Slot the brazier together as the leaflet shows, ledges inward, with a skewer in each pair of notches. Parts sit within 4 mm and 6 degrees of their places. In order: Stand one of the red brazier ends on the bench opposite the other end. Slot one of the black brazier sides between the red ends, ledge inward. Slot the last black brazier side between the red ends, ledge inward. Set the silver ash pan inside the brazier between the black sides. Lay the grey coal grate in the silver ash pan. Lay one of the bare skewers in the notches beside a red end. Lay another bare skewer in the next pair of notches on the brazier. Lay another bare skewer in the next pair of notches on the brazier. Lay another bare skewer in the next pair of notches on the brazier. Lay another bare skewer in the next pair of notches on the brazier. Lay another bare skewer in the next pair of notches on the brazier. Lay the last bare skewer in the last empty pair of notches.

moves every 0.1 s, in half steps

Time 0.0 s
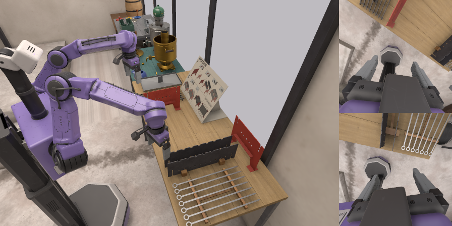C542 R486681388500600500565500424094e406606402 L449658493500600500565500424094e367618482

hold
R500494500 L500494500
R500482500e500482500 L500482500e500482500
R500464500e500464500 L500464500e500464500
R500448500e500450500 L498448500e500450500
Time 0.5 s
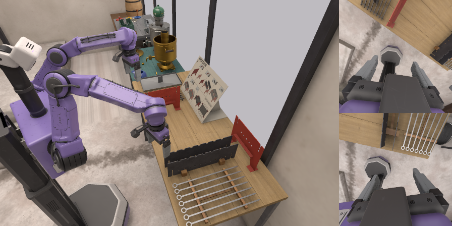C542 R486676388500600500565500424094e406603402 L449654493500600500565500424094e367616482

R498440500e498450498 L498440500e502452500
R498442500e498450498 L500442500e502454500
R500448500e498452500 L500448500e502454500
R500456500e500454500 L500456500e500452500
R500460500e502454502 L500460500e498452500
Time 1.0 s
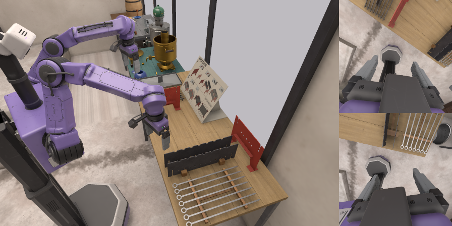C542 R486664388500600500565500424094e405591402 L449641493500600500565500424094e367604482

R500472500e504458502 L500470500e498454500
R500486500
hold
hold
hold
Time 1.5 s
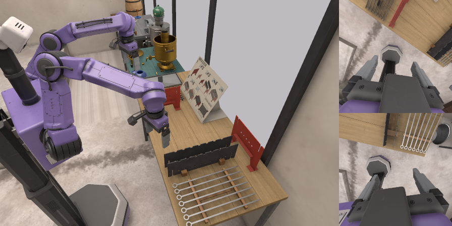C542 R486661388500600500565500424094e406586402 L449638493500600500565500424094e367599482

hold
hold
hold
Re499490478
Re497484459
hold
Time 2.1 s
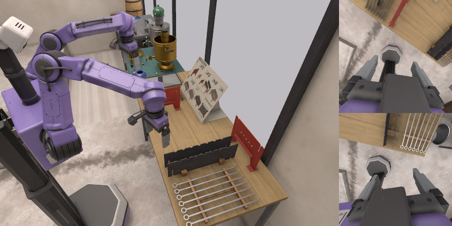C542 R486661388500600500565500424094e406584399 L449638493500600500565500424094e367598482

hold
hold
hold
hold
B506500498
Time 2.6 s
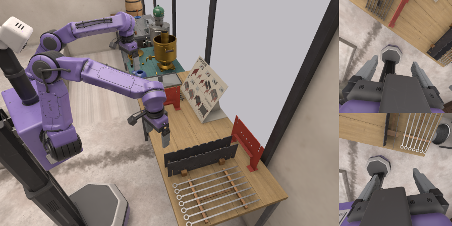C542 R486661388500600500565500424094e406584397 L449638493500600500565500424094e367599482

B516500496
B527500492
B537500489
B546499487
B554499485
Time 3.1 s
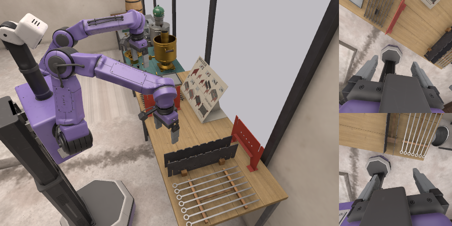C542 R497661394500600500563500422094e417584405 L463638499500600500563500422094e381599491

B560499484
B565499483
B567499482
B567499482
B565499483
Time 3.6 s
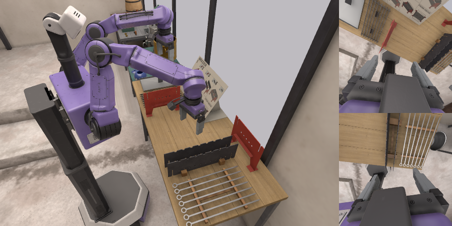C542 R524661406500600500557500418094e444584422 L497638514500600500557500418094e414599510

B561499483
B556499485
B549499487
B540500490
B530500492
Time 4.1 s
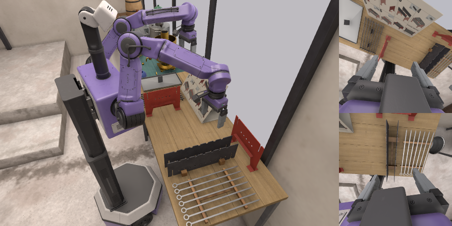C542 R546661414500600500553500415094e467584435 L525639524500600500553500415094e441599525

B519500494
B508500497
hold
hold
hold
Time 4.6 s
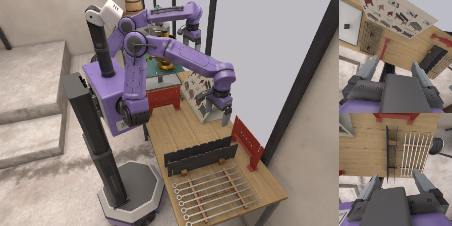C542 R549661415500600500552500415094e471584437 L529638524500600500552500415094e446599527

hold
hold
hold
hold
hold
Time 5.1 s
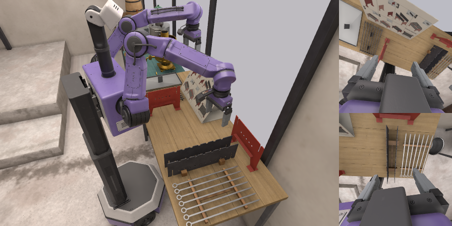C542 R549661415500600500552500415094e471584437 L529638525500600500552500415094e446599527

hold
hold
R513508506500490500497
R527516509500480500500 L500500500500500500460
R543526515500468500495 L500500500500500500460
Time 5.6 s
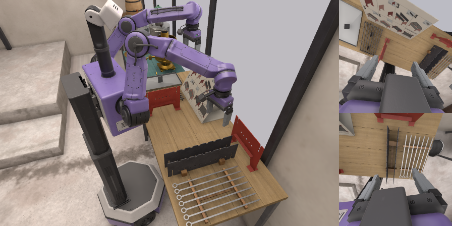C542 R551662416500600500557500418091e473584436 L529638525500600500552500415086e446599527

R552530520500462500490 L500500500500500500460
R558534523500458500500 L500500500500500500485
R560534523500456500495
R558534523500456498500
R558534523500456498494e557520491 L500500500
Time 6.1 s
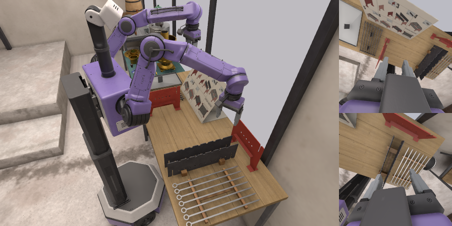C542 R564670421499600500581501441076e486586432 L529638525500600500552500415040e446598527

R558534521500456498500e557522493
R560536523500456498495
R560536523500456498500
R560536523500456498495
R564536523500456500500
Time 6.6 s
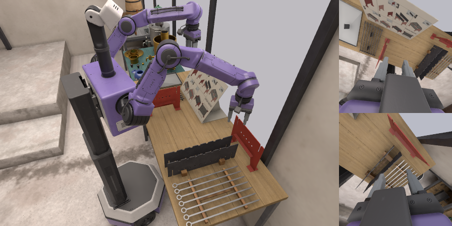C542 R578679427500600500597500474060e500592430 L529638525500600500552500415040e446598527

R567540526500456500495
R571546526500456498500
R571548526500456498495
R564546523500456498500
R552542520500456498494
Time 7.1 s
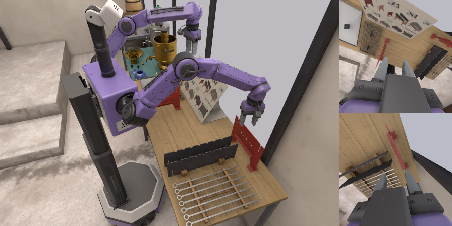C542 R594689432499600500599501510050e516605428 L529638525500600500552500415040e446598527

R537538514500462498500
R523532511500470498500
R511520505e511518505
hold
hold
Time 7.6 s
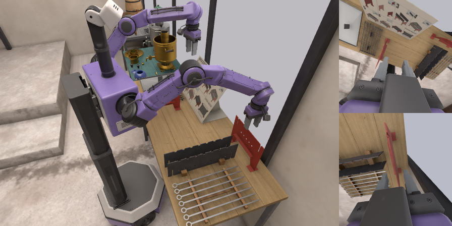C542 R600696434500600500595500530044e521612428 L529638525500600500552500415040e446599527

R500498502500500500500
hold
hold
R498526500502500500500
R498554500
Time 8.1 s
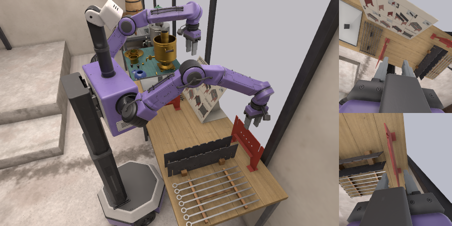C542 R600696435500600500595500530044e521612428 L529638525500600500552500415040e446599527

R498582500
R500590500
R500584498
R500568500
R500538500
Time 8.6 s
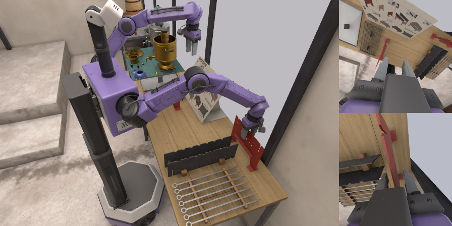C542 R600715435500600500595500530044e526620428 L529638525500600500552500415040e446599527

hold
hold
R498500500500500500460
R500500500500500500460
R500500500500500500460
